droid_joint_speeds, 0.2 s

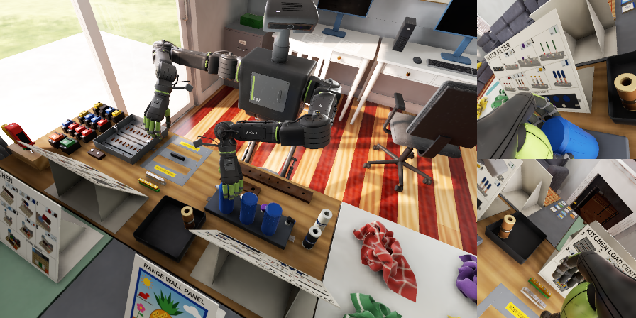R joints 105 80 -92 127 -105 70 -139, 427 -308 267, 0 -1 -100, 99 13 0, 52, tips 15 14 124, 21 81 126, 4 81 125, -12 81 122, -28 83 109. L joints 99 7 -108 95 68 -95 127, 491 14 166, 0 0 -100, -78 -62 0, 53, tips 16 -12 124, 21 -80 125, 4 -81 125, -13 -75 122, -28 -76 109. Torso joints 364. Base. Camera 964 266 891, -63 -28 -72, -45 89 5

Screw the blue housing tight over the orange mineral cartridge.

[0.00, 0.00, 0.00, 0.00, 0.00, 0.00, 0.00, 0.45, 0.000, 0.000, 0.000, 0.000, 0.000, 0.000, 0.000, 0.000, 0.000, 0.000, 0.000, 0.000, 0.000, 0.000, 0.000, 0.08, 0.71, -0.10, 0.78, -0.75, 1.21, -1.62, 0.60, -0.004, 0.006, 0.000, -0.004, -0.010, 0.003, 0.000, 0.000, 0.000, 0.000, 0.000, 0.000, 0.000, 0.000, 0.000, 0.000, 0.000, 0.000, 0.00]
